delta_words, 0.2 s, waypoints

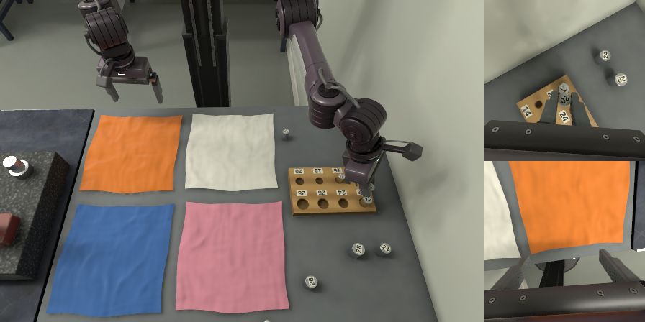R -275 603 534, 0 100 0, -100 0 5, 110. L 300 628 284, 35 91 -24, -56 0 -83, 19. Base. Camera 1626, 1 87 49, 100 -1 0

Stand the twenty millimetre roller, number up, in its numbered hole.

R right 0 tipaway 0 L left 40 away 10 cw 15 close 11 B500500500
